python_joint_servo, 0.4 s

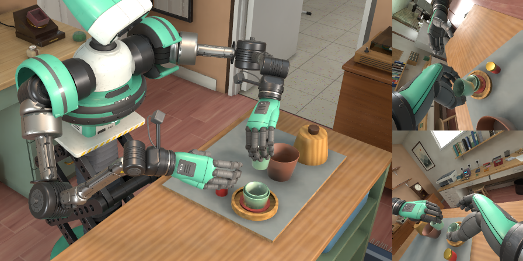R joints 46 25 -12 106 70 -67 49, 553 -62 1092, -4 91 -41, 99 7 8, 75, tips 15 2 124, 21 92 126, 4 92 126, -12 92 122, -28 94 107. L joints 93 44 -65 92 96 -70 -37, 556 96 1042, 27 2 -96, -19 98 -4, 44, tips 15 -17 124, 21 -76 125, 4 -76 126, -12 -69 122, -28 -71 109. Torso joints 209. Base. Camera 1216 -888 1877, -56 62 -55, 73 69 3
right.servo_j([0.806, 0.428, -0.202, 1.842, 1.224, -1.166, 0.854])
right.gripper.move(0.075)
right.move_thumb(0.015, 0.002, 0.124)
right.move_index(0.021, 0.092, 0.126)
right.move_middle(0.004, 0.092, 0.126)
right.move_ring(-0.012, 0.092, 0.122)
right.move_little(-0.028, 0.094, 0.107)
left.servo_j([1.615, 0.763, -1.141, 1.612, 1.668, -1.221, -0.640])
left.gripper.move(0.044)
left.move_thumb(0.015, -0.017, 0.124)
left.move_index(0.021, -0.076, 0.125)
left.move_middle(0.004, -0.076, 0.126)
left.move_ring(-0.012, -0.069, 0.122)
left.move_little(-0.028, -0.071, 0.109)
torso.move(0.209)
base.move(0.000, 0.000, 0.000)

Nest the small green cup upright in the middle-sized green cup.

right.servo_j([0.756, 0.430, -0.171, 1.883, 1.195, -1.151, 0.970])
left.servo_j([1.568, 0.666, -1.180, 1.560, 1.583, -1.144, -0.610])
left.gripper.move(0.029)
left.move_thumb(0.015, -0.032, 0.122)
left.move_index(0.020, -0.067, 0.124)
left.move_middle(0.004, -0.071, 0.125)
left.move_little(-0.028, -0.072, 0.109)
